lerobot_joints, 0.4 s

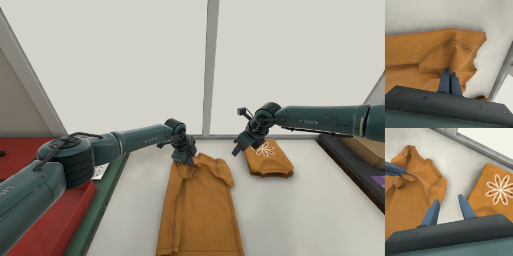R joints 96 35 -116 79 -85 49 3, 606 -184 913, 31 18 -93, 63 -77 6, 45. L joints 76 6 -97 48 -91 57 109, 612 8 834, 18 -24 -95, 90 -35 26, 3. Torso joints 413. Base. Head 0 35. Camera 117 0 1358, 82 0 -57, 0 -100 0
{"right_j1.pos": 96.3, "right_j2.pos": 34.9, "right_j3.pos": -115.6, "right_j4.pos": 78.7, "right_j5.pos": -85.1, "right_j6.pos": 48.7, "right_j7.pos": 3.3, "right_grip.pos": 41, "left_j1.pos": 76.4, "left_j2.pos": 6.3, "left_j3.pos": -96.8, "left_j4.pos": 48.4, "left_j5.pos": -91.4, "left_j6.pos": 57.5, "left_j7.pos": 109.4, "left_grip.pos": 3, "t1.pos": 412.6, "forward.pos": 0.0, "left.pos": 0.0, "turn_left.pos": 0.0, "pan.pos": -0.1, "tilt.pos": 35.0}

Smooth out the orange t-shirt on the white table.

{"right_j1.pos": 96.3, "right_j2.pos": 34.9, "right_j3.pos": -115.6, "right_j4.pos": 78.7, "right_j5.pos": -85.1, "right_j6.pos": 48.7, "right_j7.pos": 3.3, "right_grip.pos": 41, "left_j1.pos": 79.5, "left_j2.pos": 10.0, "left_j3.pos": -97.4, "left_j4.pos": 53.5, "left_j5.pos": -91.9, "left_j6.pos": 60.2, "left_j7.pos": 99.2, "left_grip.pos": 0, "t1.pos": 412.6, "forward.pos": 0.2, "left.pos": 0.0, "turn_left.pos": 0.0, "pan.pos": 0.0, "tilt.pos": 35.0}
